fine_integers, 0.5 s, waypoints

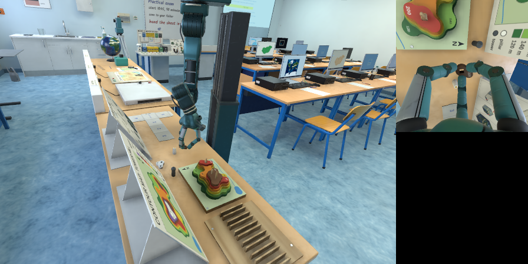R 136 312 917, 21 19 -96, 97 -13 19, 21, tips 0 -20 151, 16 9 151, -15 9 151. Base. Camera 224 1054 1407, -17 -86 -49, -99 15 7
13613,31154,91730,-23162,-20696,-4504,2125,0,-2022,15113,1616,933,15065,-1549,894,15095,0,0,0

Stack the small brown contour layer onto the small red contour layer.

5537,37286,91797,-25158,-18628,-538,640,0,-1675,14973,1158,673,14874,-1022,658,14824,3,-1,0
